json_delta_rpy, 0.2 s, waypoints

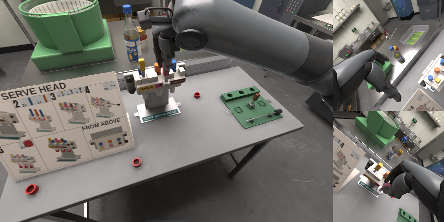R 505 5 309, -1 -1 -100, 93 37 -2, 9, tips 17 33 124, 25 60 125, 6 59 125, -13 42 57. L 577 195 483, 0 0 -100, -100 0 0, 96, tips 17 13 122, 29 -106 123, 6 -107 125, -18 -107 121. Base. Head 0 50. Camera 128 1 551, 65 0 -76, 0 -100 0

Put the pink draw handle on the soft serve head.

{"right": {"position": {"x": 12.3, "y": 5.1, "z": -1.2}, "rotation": {"roll": 0.3, "pitch": -0.2, "yaw": 0.1}, "grip": 0.00, "thumb": {"thumb_x": 1.7, "thumb_y": 16.7, "thumb_z": -5.9}, "index": {"index_x": -1.0, "index_y": -9.1, "index_z": -3.0}, "middle": {"middle_x": 0.0, "middle_y": -7.8, "middle_z": -3.7}, "ring": {"ring_x": 0.2, "ring_y": -0.7, "ring_z": 0.5}}, "left": {"position": {"x": -0.4, "y": -1.3, "z": 0.4}}}
